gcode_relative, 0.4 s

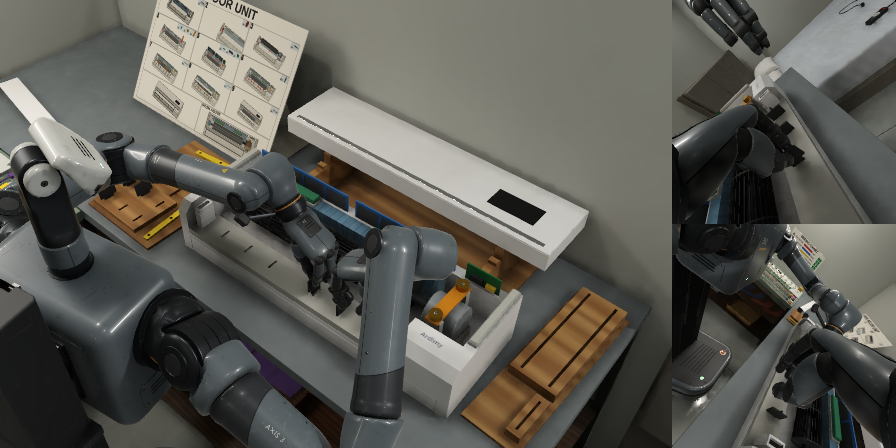R 309 -343 225, 2 7 -100, 11 99 8, 15, tips 16 31 123, 25 63 125, 6 62 124, -13 40 67. L 410 -201 116, 3 -5 -100, 17 98 -5, 0, tips 16 -40 124, 24 -54 125, 6 -54 124, -14 -43 56. Base. Camera -378 -718 1165, 62 37 -69, 51 -86 0

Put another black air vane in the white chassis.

T1 G91 G1 X0.0 Y0.0 Z0.0 A0.0 B0.0 C0.0 S15.3
T2 G91 G1 X0.1 Y-0.6 Z-5.8 A0.0 B0.0 C0.0 S0.2
